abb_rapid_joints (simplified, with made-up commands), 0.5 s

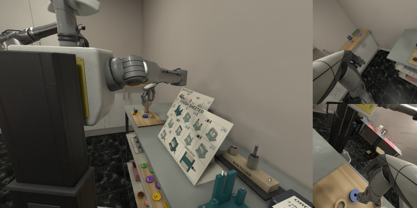R joints 68 52 -69 60 -58 93 72, 631 -241 182, -1 0 -100, -60 80 0, 61, tips 12 12 134, 25 89 135, 7 89 135, -11 43 71. L joints 89 74 -46 120 85 -97 65, 592 249 522, 0 0 -100, -100 0 0, 104, tips 9 10 133, 25 -112 135, 7 -113 135, -11 -113 131. Torso joints 768. Base. Camera -494 -376 491, 96 6 -29, 7 -100 4
T_ROB_R: MoveAbsJ [68.2,52.0,-68.6,59.7,-58.1,93.5,72.5], v10, fine, tool0;
T_ROB_R: g_MoveTo 61.4;
T_ROB_R: Set_thumb [12.2,11.6,133.9];
T_ROB_R: Set_index [25.5,89.2,135.3];
T_ROB_R: Set_middle [6.6,89.2,134.9];
T_ROB_R: Set_ring [-10.8,43.5,71.3];
T_ROB_L: MoveAbsJ [88.8,74.2,-45.9,120.2,84.6,-96.9,65.3], v10, fine, tool0;
T_ROB_L: g_MoveTo 103.7;
T_ROB_L: Set_thumb [8.8,10.0,133.1];
T_ROB_L: Set_index [24.9,-112.4,134.8];
T_ROB_L: Set_middle [6.5,-112.6,135.3];
T_ROB_L: Set_ring [-11.3,-113.2,131.3];
Set_torso [767.9];
Set_base [0.0,0.0,0.0];

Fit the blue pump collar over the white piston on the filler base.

T_ROB_R: MoveAbsJ [65.5,41.4,-71.3,46.1,-60.5,88.5,65.8], v300, fine, tool0;
T_ROB_R: Set_thumb [12.1,11.2,133.8];
T_ROB_R: Set_index [25.5,88.8,135.3];
T_ROB_R: Set_middle [6.6,88.6,134.9];
T_ROB_R: Set_ring [-10.8,43.5,70.6];
T_ROB_L: MoveAbsJ [88.8,74.3,-45.8,120.3,84.7,-96.9,65.3], v10, fine, tool0;
